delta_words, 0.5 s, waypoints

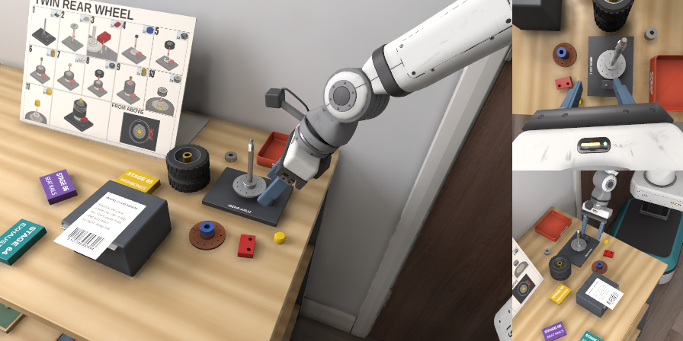R 44 420 471, -46 88 13, 27 0 96, 58. Camera 492, 3 63 77, 100 -4 0

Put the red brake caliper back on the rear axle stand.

R left 17 down 29 near 79 ccw 9
